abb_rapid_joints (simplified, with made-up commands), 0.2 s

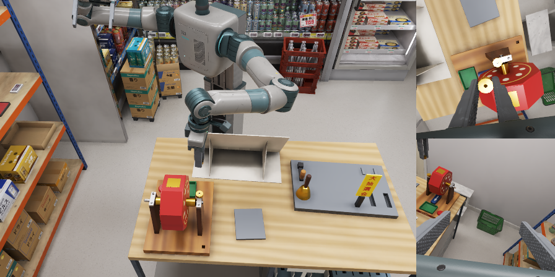R joints 92 53 -30 128 -86 89 23, 511 -197 611, 66 56 -51, 72 -66 20, 128. L joints 103 59 -83 82 -84 106 144, 627 478 367, 3 -4 -100, 87 49 0, 25. Torso joints 806. Base. Camera 1136 983 1216, -51 -47 -72, -65 76 -3
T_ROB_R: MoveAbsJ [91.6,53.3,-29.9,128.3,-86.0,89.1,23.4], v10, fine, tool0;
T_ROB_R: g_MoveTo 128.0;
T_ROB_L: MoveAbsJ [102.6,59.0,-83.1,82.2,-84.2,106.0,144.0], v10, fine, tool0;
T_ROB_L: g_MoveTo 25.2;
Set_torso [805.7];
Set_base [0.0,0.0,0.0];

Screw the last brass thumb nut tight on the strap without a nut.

T_ROB_R: MoveAbsJ [91.5,53.4,-29.8,128.3,-86.0,89.0,23.4], v10, fine, tool0;
T_ROB_L: MoveAbsJ [107.0,50.2,-87.6,73.6,-82.2,105.7,151.3], v300, fine, tool0;
T_ROB_L: g_MoveTo 0.0;
Set_base [0.0,0.1,0.0];
